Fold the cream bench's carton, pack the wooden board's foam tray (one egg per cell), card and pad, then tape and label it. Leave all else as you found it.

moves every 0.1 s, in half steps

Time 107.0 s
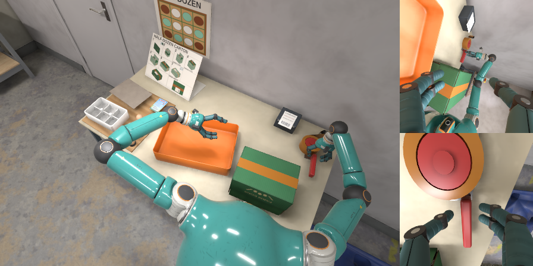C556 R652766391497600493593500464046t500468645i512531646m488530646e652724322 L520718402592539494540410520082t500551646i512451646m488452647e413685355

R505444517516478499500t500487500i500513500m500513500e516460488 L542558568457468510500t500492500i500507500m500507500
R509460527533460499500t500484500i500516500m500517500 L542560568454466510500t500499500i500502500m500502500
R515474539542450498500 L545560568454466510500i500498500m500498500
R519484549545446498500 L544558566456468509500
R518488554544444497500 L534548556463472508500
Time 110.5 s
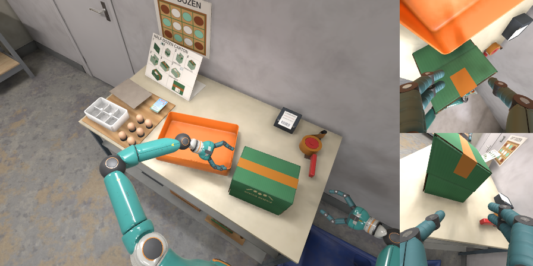C556 R635746324441543569541442571079t500451645i512547646m488548646e632741222 L529740375586551491541443571080t500549646i512452646m488452647e416696343

B486502494
hold
hold
hold
hold
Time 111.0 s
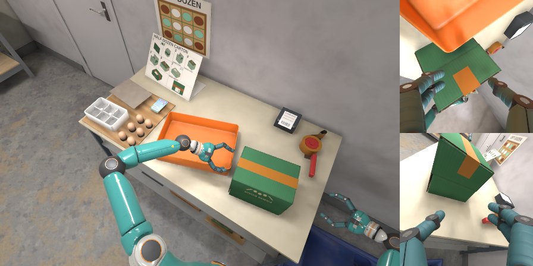C556 R635747320442543569541443571079t500451645i512547646m488548646e630741218 L529740372586551490542443571080t500549646i512452646m488452647e415696341

hold
hold
hold
hold
hold
R477500514
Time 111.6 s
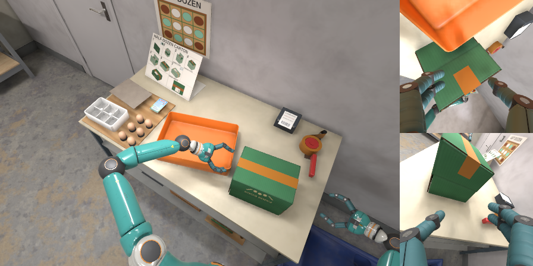C556 R634746320442543569541443571079t500451645i512547646m488548646e630741218 L528740372586551490542443571080t500549646i512452646m488452647e415696341

R454500530
R438498539
R432498542
R438500539
R448498533
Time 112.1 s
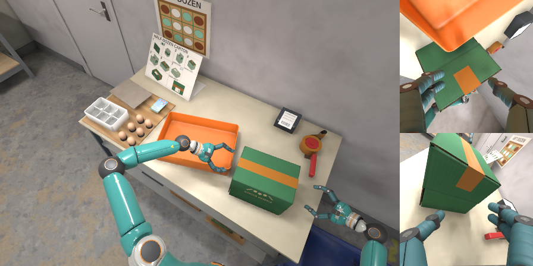C556 R620747329442544569541443571079t500451645i512547646m488548646e627745222 L528740372586551490542443571080t500549646i512452646m488452647e415696341

R470498518
R490500507
hold
hold
R484498507 L511518495
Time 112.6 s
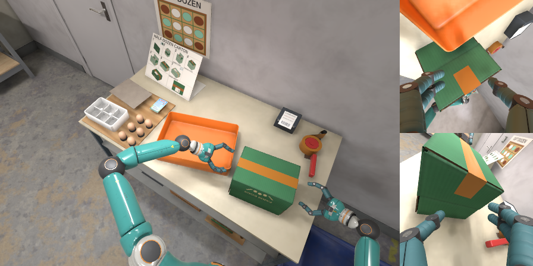C556 R615746332442544569541443571079t500451645i512547646m488548646e627745224 L529740372586551490542443571080t500549646i512452646m488452647e415696341

R467498515501498501500 L524532491
R460498519 L530532488
R464498517 L530520488500498500500
R470498515 L527510488
R477498511 L523502489
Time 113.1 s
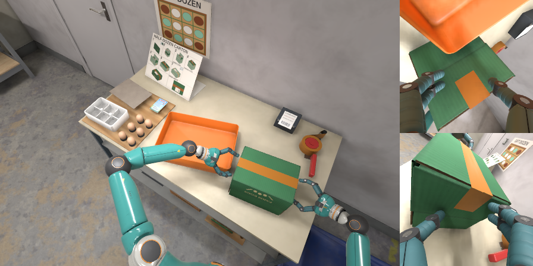C556 R606746337441543569541443571079t500451645i512547646m488548646e625747227 L536746369586551491541443571080t500549646i512452646m488452647e420698344

R483498508 L519500491
R479498509 L520498486
R476498509 L522500485
Ri500501501
Rt500501501 Lm500501501
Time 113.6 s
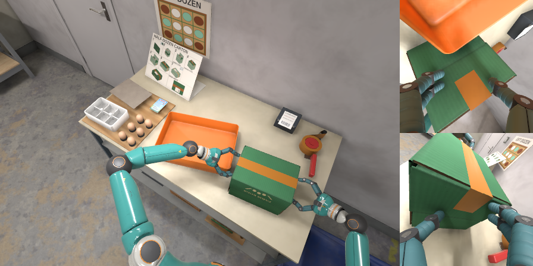C556 R605746337442544568540443571080t500451645i512548646m488548646e625747227 L536746370585551492541443571080t500549645i512452646m488451646e421698344

R479500509
R479496509t500505501i500495501m500495500 L522496482t500495500i500505500m500506501
R477476508498498507500t500503501i500497501m500498501 L520476484493504498500t500497500i500503500m500503501
R474456505494498511500m500498500 L519456482486506500500
R473446504488496517500t500504500 L519448479477506499500m500505501
R472448502485494522500e506470524 L516448476472506499500
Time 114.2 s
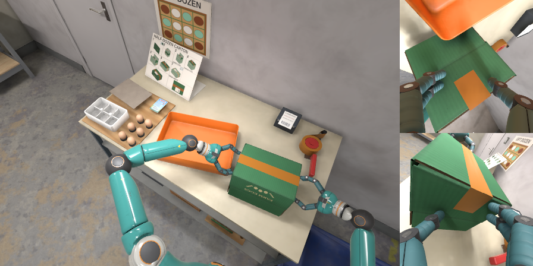C556 R605737336437545564543452576079t500451645i512548646m488545647e627742230 L536737369585550484543452576078t500548645i512455646m488450645e421696344

R470448498482494525500e505472526 L516448476466508499500
R469452496480496528500e501478524 L516450474462508500500
R468454495480496528500 L515454472460508499500
R466458493481496529500 L513456471460506499500
R465464492479498531500 L514464468459504500500
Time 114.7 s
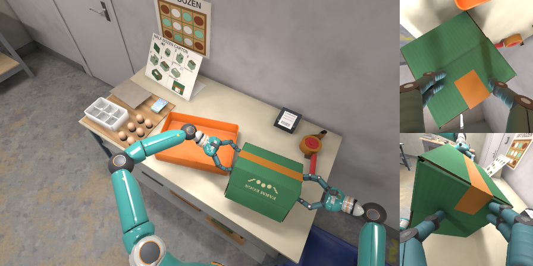C556 R602725331425540552548480585078t500452644i512549646m488545646e628735235 L534725366583542464548479585079t500548645i512455646m488450645e423695345

R465466492481498529500 L514466468459504500500
R465472489481500529500 L514472468459504500500
R463480491481500529500t500504501i500495500m500499500 L514478468459502500500
R463488491481502529500 L514486465460500502500
R462492489481502529500 L514490465460500502500e506504503
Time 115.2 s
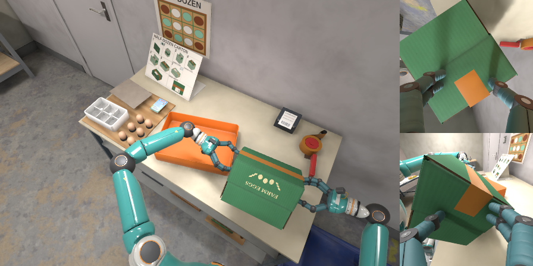C556 R598719326415528545549512586078t500452644i512549646m488545646e628735235 L531719361582528450549510586079t500549645i512455646m488450645e424697345

R464494488481504529500 L512494464459498503500e501506501
R462498486480504528500 L512496464459496503500e497506500
R461502488480506528500 L512500464460496505500
R461504488480506528500 L512502464462496506500
R462502486480508528500 L512502461460496507500
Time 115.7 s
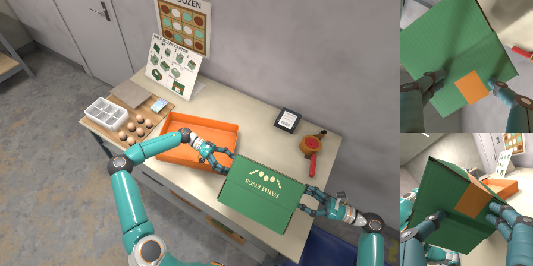C556 R594718320412513545546542578077t500452644i512549645m488544646e628741228 L529719356583511446546541579079t500549645i512455646m488451644e421699344

R461502485480508528500 L512500461460494507500t500496500i500501500
R459504483478508526500 L511500462462494509500
R459502483480508525500 L511500462463494510500
R459502483477506522500 L509500461464496515500
R459502483473504521500e505498465 L511500462466498516500
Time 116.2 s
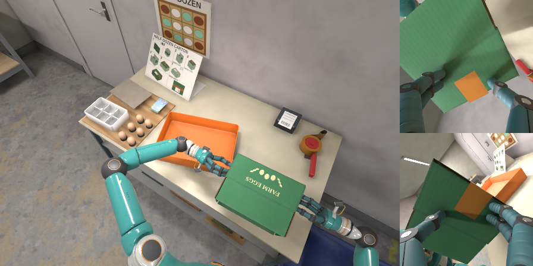C556 R590719314414501550537569562077t500453644i512549646m488545646e627747217 L526719351586500448538568563079t500548644i512454645m488450645e416700342

R459500483470502518500 L511498462466500519500
R459500483471502516500 L511498462468502519500
R465500492484500510500 L515498469480502514500
hold
hold
hold
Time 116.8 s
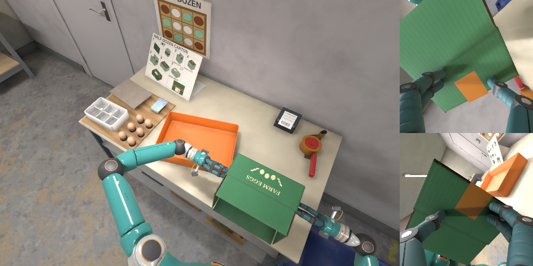C556 R588719310415501552530582548077t500453644i512549646m488545646e629744209 L524719348585499448531581549079t500548644i512454645m488450645e414698340

R474500508
B504505504
R474500508501498499500 B511513511
B517521518
B520526522
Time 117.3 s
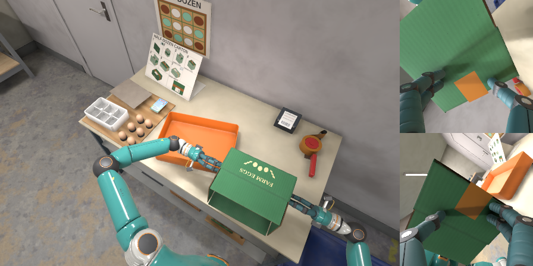C556 R582719321413501549528582549077t500453644i512549646m488545646e627745219 L516719357587499451529582550079t500548644i512454645m488450645e408698344

B521528522
B519525520
B514518515
B508509508
hold
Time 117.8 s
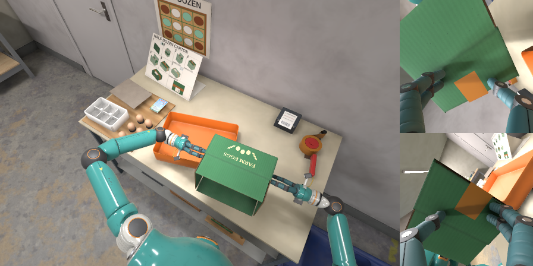C556 R571719338410501544525582550077t500453644i512549646m488545646e622744241 L503720370590499456526582551079t500548644i512454645m488450645e395698352

hold
hold
hold
R473500509
hold
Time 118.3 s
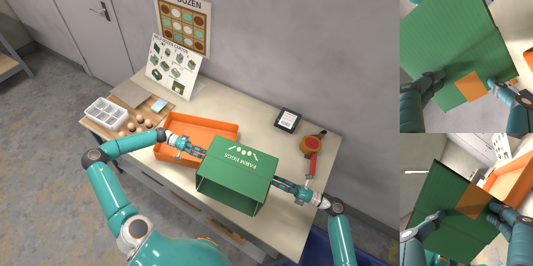C556 R571719337410501544525582551077t500453644i512549646m488545646e622744241 L504719369590499456526582551079t500548644i512454645m488450645e395698351

hold
hold
R476504506499498499500 L526500484497500503500
R490526504487496504500 L537524478486498508500
R506550503474494511500 L549548470471496513500
R511556503469492513500e487524510 L555552467466494516500
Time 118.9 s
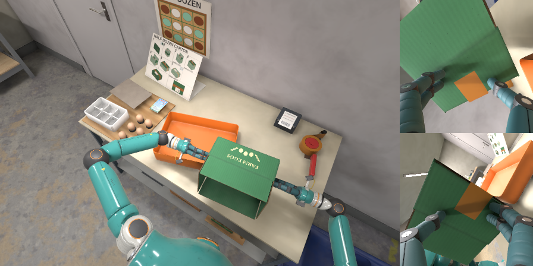C556 R575724337409501542521588542077t500453644i512549646m488545646e622745240 L507725368590498457522588543079t500548644i512454645m488450646e397701353

R511546503469492513500e487522515 L556542469464494517500
R513532505467494515500 L556528469464494517500
R511518506467494515500e497502520 L557516470466494516500
R511510506467492512500e494504525 L556508472464494515500
R511508506467492512500e497500525 L556506472464494515500
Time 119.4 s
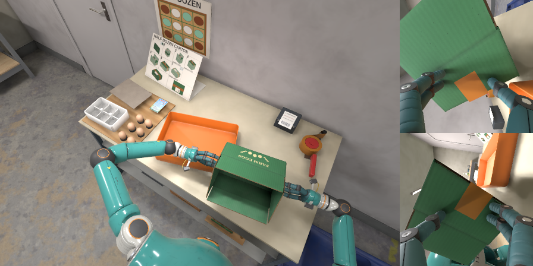C556 R584732336408501539507598516077t500453644i512549646m488545646e620747243 L515732365593498463509598517078t500548644i512454645m488451646e400704355

R511510506467492512500e495504527 L556504472464494515500
R511512506467492512500e495504527 L556506472464494515500
R510516507467492512500e498496524 L557510473464494515500
R511520506467492512500e495500527 L557516473463494513500
R511524506466492510500e489506529 L557522473463496513500
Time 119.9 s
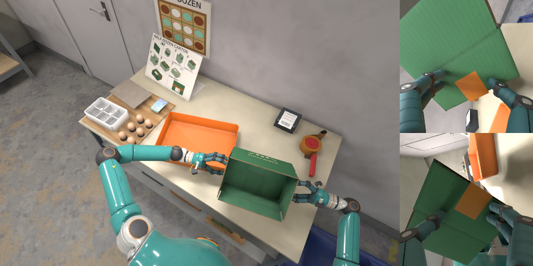C556 R595736336406501534494598480077t500453644i512549646m488545646e620746248 L525737361595499469495598481078t500549644i512455645m488451646e405706358

R510530507466492510500 L556524472464494512500
R510536507467494509500 L556530472466492513500
R508540506466498508500 L554534473466490513500
R504538507466498505500 L550532474466488513500
R500538508467500503500 L546530476467486515500
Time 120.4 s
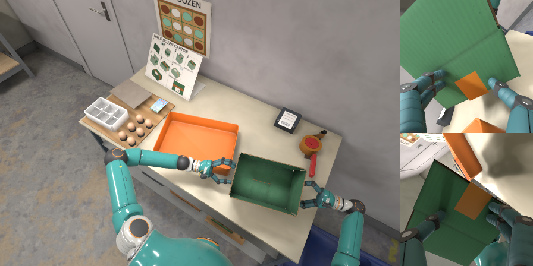C556 R605745336405504532486585449077t500452644i512548646m488545645e620744254 L533747358597501478487585450077t500549644i512455645m488454647e410714360

R497536506472506494500 L544526477474482516500
R494532506478510485500 L543522478481478518500t500495501i500502502m500502500
R490528504482510484500t500504501i500497500m500498501 L539516477485480517500
R484524504488508484500 L534512478490484515500
R481520507489506486500 L533510482491486514500e511636456
